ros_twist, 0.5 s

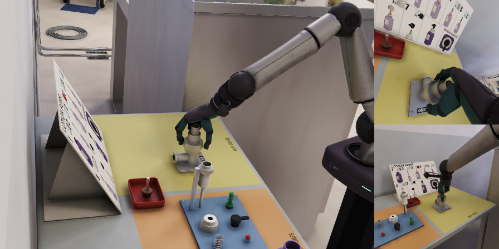R 534 -286 79, -2 1 -100, 64 -77 -2, 61, tips 15 9 125, 24 85 126, 6 84 125, -10 41 61, -21 39 57. Base. Camera 1341 668 821, -55 -68 -48, -81 57 11

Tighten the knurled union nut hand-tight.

twist: {linear: {x: 0.001, y: -0.002, z: 0.000}, angular: {x: 0.01, y: -0.01, z: 1.67}}
gripper: {position: 0.061}
thumb: {thumb_x: 0.000, thumb_y: 0.000, thumb_z: 0.000}
index: {index_x: 0.000, index_y: 0.000, index_z: 0.000}
middle: {middle_x: 0.000, middle_y: 0.000, middle_z: 0.000}
ring: {ring_x: 0.000, ring_y: 0.002, ring_z: 0.004}
little: {little_x: -0.001, little_y: 0.000, little_z: 0.003}
cmd_vel: {linear: {x: 0.000, y: 0.000}, angular: {z: 0.000}}
